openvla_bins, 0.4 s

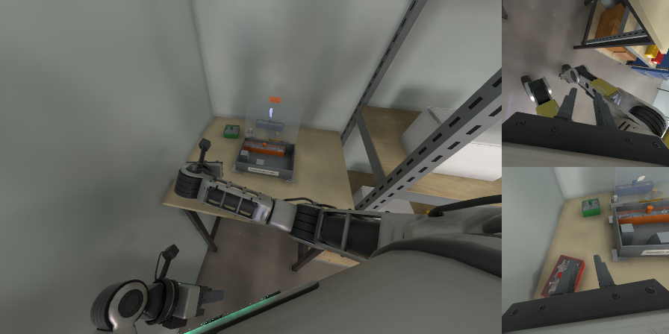R -141 -11 593, 0 -23 97, 100 0 0, 32. L -95 318 417, 56 46 69, 83 -26 -50, 32. Base. Head -18 50. Camera 1339, 0 -64 -77

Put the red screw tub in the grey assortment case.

87 152 120 129 120 117 74 128 128 128 128 128 128 75 128 128 128 128 128
